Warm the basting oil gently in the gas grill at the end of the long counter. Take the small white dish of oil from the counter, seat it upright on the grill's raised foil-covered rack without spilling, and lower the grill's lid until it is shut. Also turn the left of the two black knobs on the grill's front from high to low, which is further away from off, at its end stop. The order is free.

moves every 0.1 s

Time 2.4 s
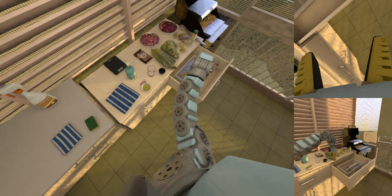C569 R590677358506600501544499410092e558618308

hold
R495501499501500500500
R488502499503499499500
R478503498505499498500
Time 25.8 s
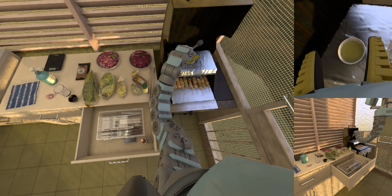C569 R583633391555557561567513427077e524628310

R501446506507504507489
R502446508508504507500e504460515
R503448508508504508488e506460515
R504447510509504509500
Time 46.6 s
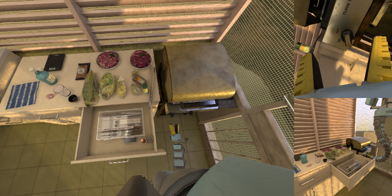C569 R562726275494499600562578505092e551681178

hold
hold
hold
hold
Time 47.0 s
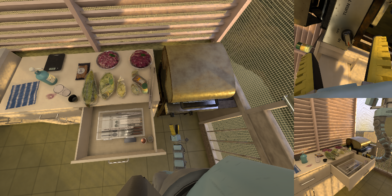C569 R563726274494499600562578505092e551681178

hold
hold
hold
hold
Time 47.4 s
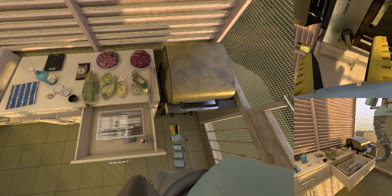C569 R563726274494499600562578505092e551681178

hold
hold
hold
hold
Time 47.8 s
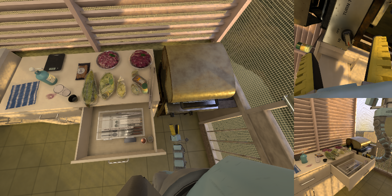C569 R563726274494499600562578505092e551681178

done
